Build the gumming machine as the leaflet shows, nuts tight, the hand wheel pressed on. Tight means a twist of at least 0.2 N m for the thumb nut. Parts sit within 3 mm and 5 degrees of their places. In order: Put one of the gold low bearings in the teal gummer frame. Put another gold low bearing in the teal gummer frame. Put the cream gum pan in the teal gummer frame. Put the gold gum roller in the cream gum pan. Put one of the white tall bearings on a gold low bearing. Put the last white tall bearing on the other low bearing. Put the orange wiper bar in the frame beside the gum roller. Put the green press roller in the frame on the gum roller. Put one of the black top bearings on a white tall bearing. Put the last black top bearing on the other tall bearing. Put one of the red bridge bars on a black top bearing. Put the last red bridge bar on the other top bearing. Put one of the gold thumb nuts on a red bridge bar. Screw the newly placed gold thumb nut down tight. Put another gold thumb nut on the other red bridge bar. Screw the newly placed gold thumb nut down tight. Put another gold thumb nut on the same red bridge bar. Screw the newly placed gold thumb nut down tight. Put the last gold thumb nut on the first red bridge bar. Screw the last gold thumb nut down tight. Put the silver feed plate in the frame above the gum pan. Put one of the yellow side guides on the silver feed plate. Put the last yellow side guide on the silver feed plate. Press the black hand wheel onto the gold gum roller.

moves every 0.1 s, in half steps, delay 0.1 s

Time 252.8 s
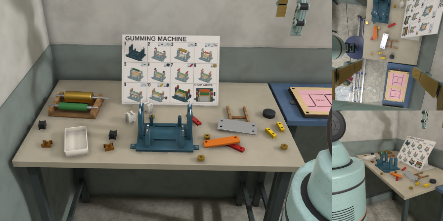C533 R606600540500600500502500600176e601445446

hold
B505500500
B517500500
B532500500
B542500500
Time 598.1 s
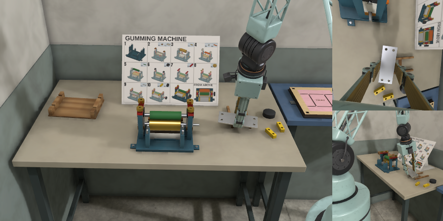C533 R572684526500596528519473594055e584492466

R494478499498498500500
R492480495
R492480497
R490480499498500500500
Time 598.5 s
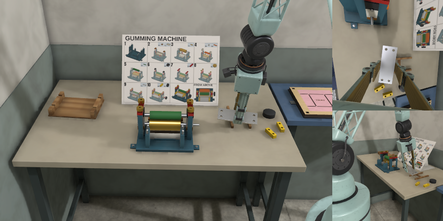C533 R571679525500596527518473595055e585489461

R492482495
R490478497498498500500
R492480497
R492482495498500500500
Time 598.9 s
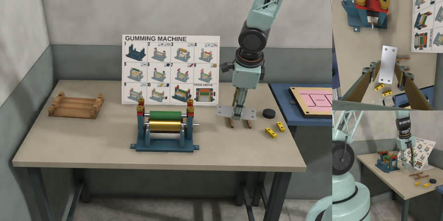C533 R569675525501597526517474595055e585486457

R490480497
R490480495
R477470492498498500500
R457456484494496501500
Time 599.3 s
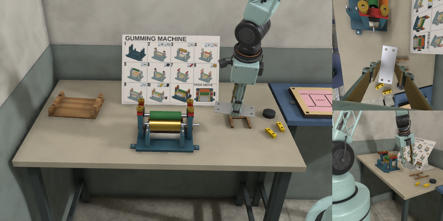C533 R567670524501597526517475595055e585484453

R446446479492496501500
R442446477492496501500
R420442469492494501500
R393434459488492501500
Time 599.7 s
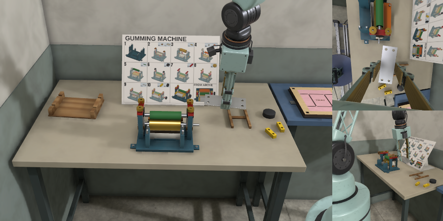C533 R554659519500598521514480597055e583479442

R377446453486490501500
R374472453484490503500
R374492453484490503500
R375498453484492503500
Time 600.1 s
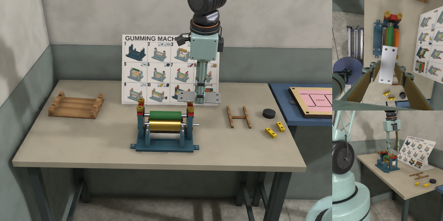C533 R528649509501599511508488599055e575478434

R387500456486492503500
R405504464486492505500
R434506474490496505500
R465510487494498503500
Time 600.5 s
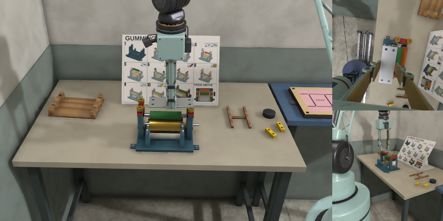C533 R505649500502600502502498600055e561482435

R486528495
R498554500
R500570502
R500570502
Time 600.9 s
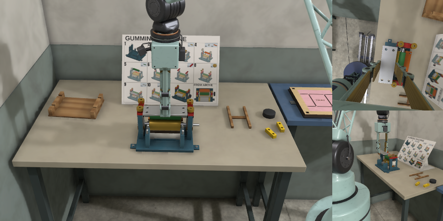C533 R501658499501600500501500600055e556486439

R502556500
R502536500
R500516498
R500508500
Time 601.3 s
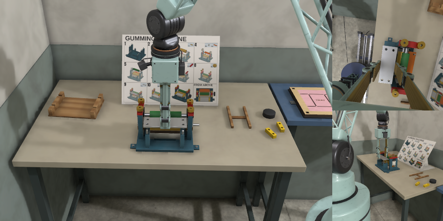C533 R502669499500600500502500600055e551491445

R500504500
hold
R500500500
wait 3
R500502500
R500508498
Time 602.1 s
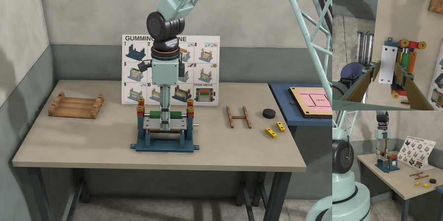C533 R501670499500600500502500600055e550492445

R500510498
R500510500
R500508500
R500508500
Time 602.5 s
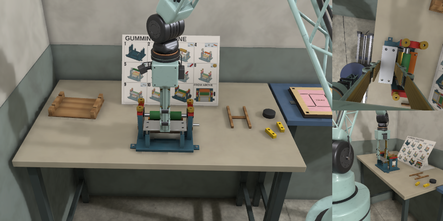C533 R501672499500600500502500600055e549493446

R502508500
R500508500
R500508500
R500508500
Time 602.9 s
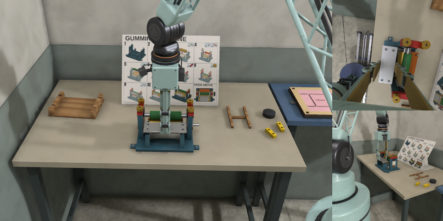C533 R502674499500600500502500600055e548494447

R500508500
R500508500
R500508500
R500508500
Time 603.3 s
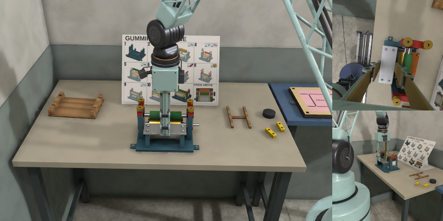C533 R502676499500600500502500600055e547495448

R500506500
R500504500
hold
hold
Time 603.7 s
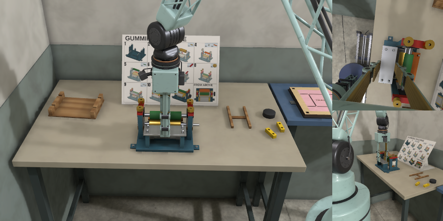C533 R502677499500600500502500600055e547495449

R500500500
hold
hold
hold
R500500500500500500510
R500500500500500500507
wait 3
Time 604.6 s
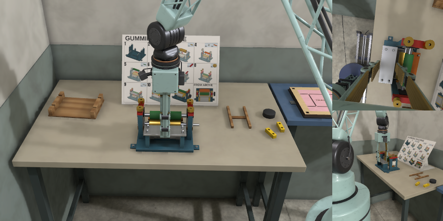C533 R502677499500600500502500600062e547495449

R500494500
R500482500
R502456500
R508432503500502498497
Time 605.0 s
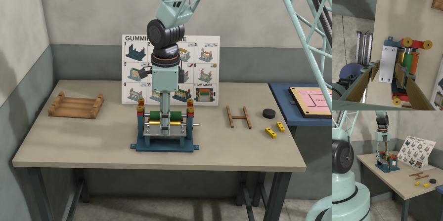C533 R502674499500600500502500600062e548494448

R528414504498508498500
R551414510498518500494
R585428517500528500500
R611450521500536500495
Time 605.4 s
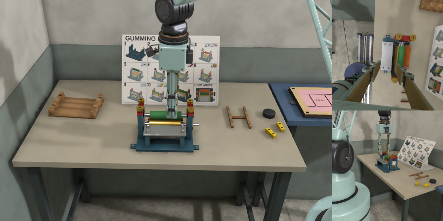C533 R510656500500600500511500599056e559485440

R624476525498540498500
R630492527498544496496
R630500527498544496500
R634502525500544496496
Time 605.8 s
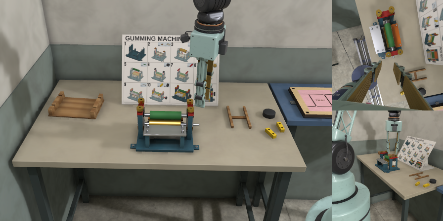C533 R537651506499600500541501591047e576479437

R632502525500544496500
R632504525501544494495
R632514527501542494500
R632532525501542494496
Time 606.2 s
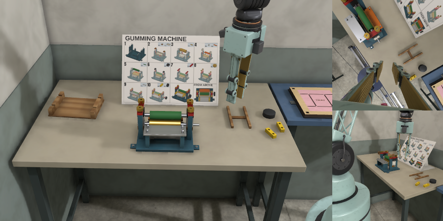C533 R566651511498600500569502573038e590476439

R632558525501544494500
R626582525501542494497
R611600521501536492500
R585604515501528492500
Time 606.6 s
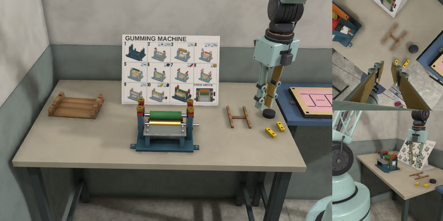C533 R594665517497600499588503548031e602481451

R551592508502518494500
R526570502502508494500
R508542499
R502522500
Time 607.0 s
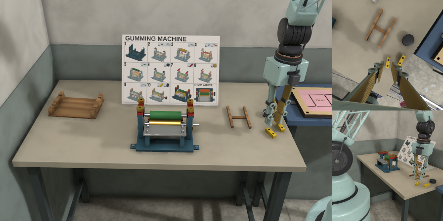C533 R603683519499600499593502537031e608491469

hold
hold
hold
hold
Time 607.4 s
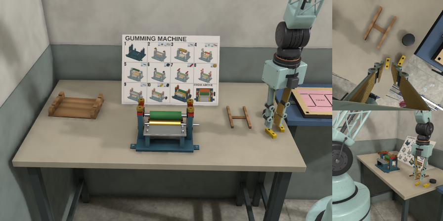C533 R604685519500600500593500538031e607492471

R500504500
R500510500
R500524500
R500534500500502500500
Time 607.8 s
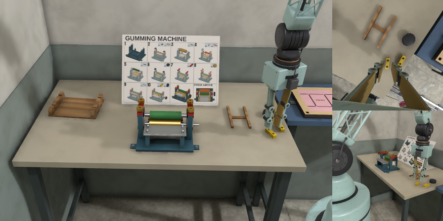C533 R604686519500600500593500538031e607493472

R500538502
R500536502
R500526500502500500500
R500512500502500500477
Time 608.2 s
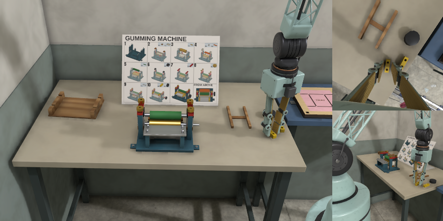C533 R604694519500600499593500537031e606498479

hold
hold
R500500500
hold
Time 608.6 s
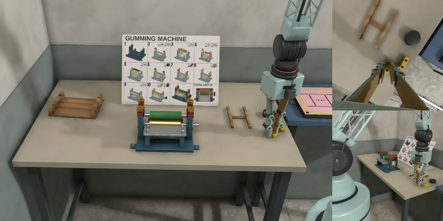C533 R604695519500600500593500537015e606499480

hold
hold
R500494500
R496484498
R478462494500502500500
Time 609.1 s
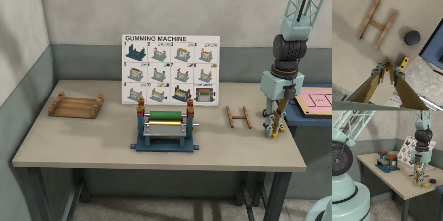C533 R604695519500600500593500537015e606499479

R455438490500506500500
R423412481500510500500
R398398475498514500500
R378392472498516502500
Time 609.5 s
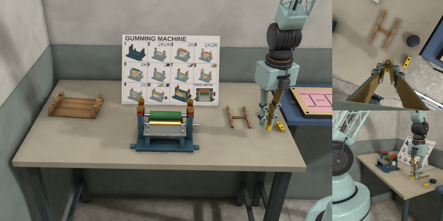C533 R594682517501600501595499532015e600490466

R372396471498516504500
R370412467496516506500
R368430467496516506500
R368460469496516506500
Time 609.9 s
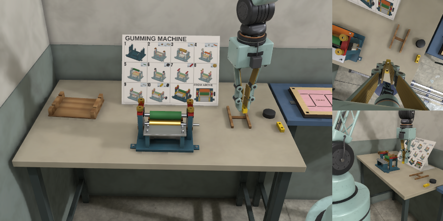C533 R567659510502600502598497520015e588479444

R370482469498516506500
R370496471498516506500
R374500467498516506500
R388504472498514506500
